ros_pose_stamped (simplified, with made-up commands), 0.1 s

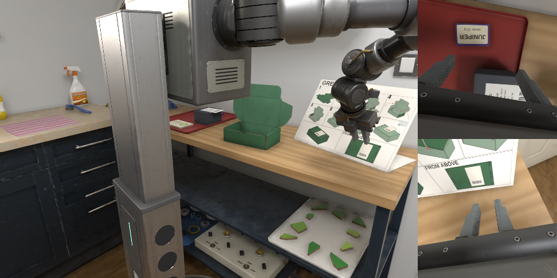R 529 -302 119, 57 -2 -82, -4 -100 0, 26. L 592 583 130, 37 7 -93, 10 -99 -4, 109. Base. Camera -388 -677 429, 57 75 -33, 79 -61 -3
right_pose: {position: {x: 0.5288, y: -0.3015, z: 0.1194}, orientation: {x: 0.954, y: -0.018, z: 0.300, w: 0.007}}
right_gripper: {position: 0.0261}
left_pose: {position: {x: 0.5918, y: 0.5833, z: 0.1300}, orientation: {x: -0.981, y: -0.043, z: -0.189, w: 0.028}}
left_gripper: {position: 0.1091}
base: {forward: 0.0000, left: 0.0000, turn_left: 0.000}

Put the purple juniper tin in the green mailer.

right_pose: {position: {x: 0.5285, y: -0.3015, z: 0.1191}, orientation: {x: 0.954, y: -0.019, z: 0.299, w: 0.007}}
left_pose: {position: {x: 0.6395, y: 0.6228, z: 0.1139}, orientation: {x: -0.964, y: -0.115, z: -0.236, w: 0.039}}
left_gripper: {position: 0.1100}
